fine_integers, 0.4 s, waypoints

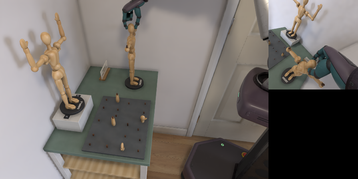R 717 36 371, 2 4 -100, 77 64 4, 17, tips 14 23 124, 15 67 126, 7 44 67, -10 42 59, -22 40 53. Camera 218 763 745, 41 -62 -67, -84 -55 -1
71738,3571,37091,-13319,-28428,-738,1717,1426,2321,12419,1479,6702,12568,692,4376,6671,-961,4179,5900,-2150,4039,5329

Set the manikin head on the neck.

71731,3533,36999,-13327,-28436,-736,2470,1434,1736,12439,1469,7266,12591,681,4374,6714,-977,4115,5973,-2108,4040,5367
